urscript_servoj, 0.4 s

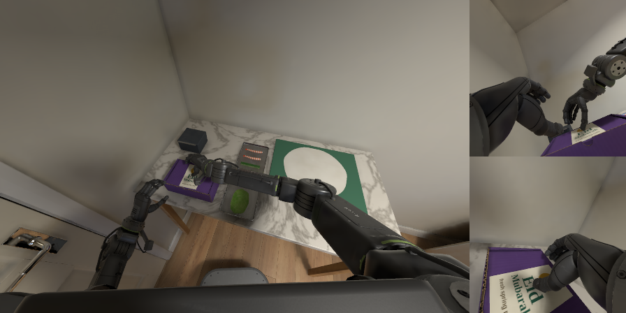R joints 49 8 -81 77 7 -26 74, 530 180 99, 13 54 -83, 81 42 41, 47, tips 13 9 105, 17 69 105, 3 70 105, -10 70 102, -23 72 92. L joints -32 19 11 111 -27 36 63, 398 243 149, 79 -50 -36, -41 0 -91, 52, tips 13 -7 105, 17 -72 106, 3 -72 105, -10 -72 102, -23 -74 92. Torso joints 842. Base. Head -2 50. Camera 128 -1 657, 64 -2 -77, -3 -100 0
servoj([0.8585, 0.1379, -1.4114, 1.3422, 0.1177, -0.4453, 1.2865]) # right
rq_move(105) # right
set_thumb([0.013, 0.009, 0.105]) # right
set_index([0.017, 0.069, 0.105]) # right
set_middle([0.003, 0.070, 0.105]) # right
set_ring([-0.010, 0.070, 0.102]) # right
set_little([-0.023, 0.072, 0.092]) # right
servoj([-0.5598, 0.3249, 0.1958, 1.9397, -0.4774, 0.6353, 1.0970]) # left
rq_move(90) # left
set_thumb([0.013, -0.007, 0.105]) # left
set_index([0.017, -0.072, 0.106]) # left
set_middle([0.003, -0.072, 0.105]) # left
set_ring([-0.010, -0.072, 0.102]) # left
set_little([-0.023, -0.074, 0.092]) # left
set_torso([0.842])
set_base([0.000, 0.000, 0.0000])
set_head([-0.0296, 0.8781])

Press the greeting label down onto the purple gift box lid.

servoj([0.8509, 0.1462, -1.4040, 1.3938, 0.1096, -0.4876, 1.2866]) # right
rq_move(104) # right
set_thumb([0.012, 0.009, 0.105]) # right
set_index([0.017, 0.070, 0.105]) # right
set_little([-0.024, 0.072, 0.091]) # right
servoj([-0.5620, 0.3261, 0.2004, 1.9406, -0.4746, 0.6376, 1.0984]) # left
set_middle([0.004, -0.072, 0.105]) # left
set_little([-0.023, -0.073, 0.092]) # left
set_base([0.000, 0.000, 0.0002])
set_head([-0.0280, 0.8778])
